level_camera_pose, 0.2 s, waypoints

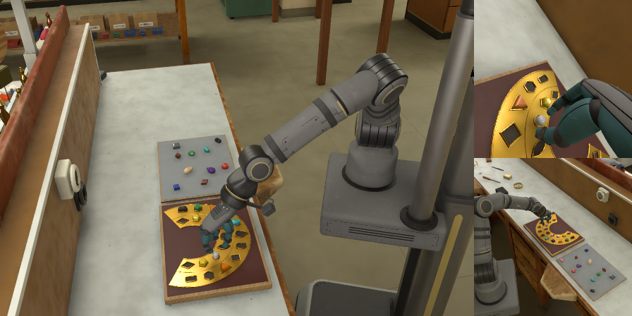R -63 764 751, 2 100 3, -91 3 -40, 12, tips 13 22 105, 13 57 106, 6 36 60. Base. Camera 808, -1 57 82, 100 3 0
R484691438502600503409503460012t500500500i500500500m500500500 B500500500

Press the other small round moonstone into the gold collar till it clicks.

R486691439510599504409511460013t500499500m500500502
